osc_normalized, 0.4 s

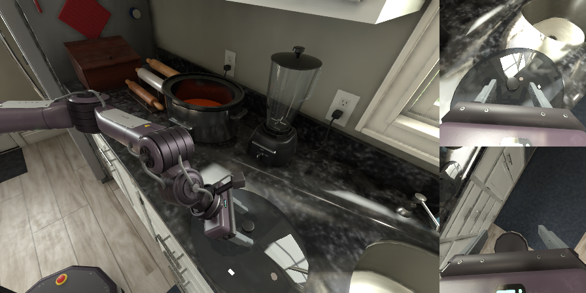R 287 -305 265, 42 9 -90, -15 -97 -17, 110. L 740 160 57, 66 7 -75, 9 -100 -1, 70. Camera 673 -79 516, -1 75 -66, 100 5 4

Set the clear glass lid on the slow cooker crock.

[0.000, 0.000, 0.000, 0.000, 0.000, 0.000, -1.00, 0.042, 0.007, -0.048, 0.000, 0.000, 0.000, -0.27]
